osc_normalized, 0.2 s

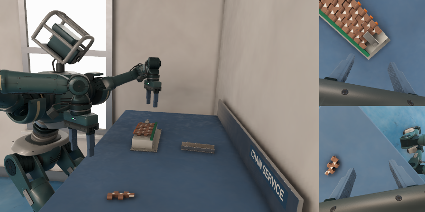R 425 -289 119, 1 1 -100, -99 15 -1, 70. L 364 291 158, 0 0 -100, -82 58 0, 70. Base. Camera 968 -861 446, -42 88 -23, 89 45 5

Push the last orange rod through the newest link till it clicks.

done
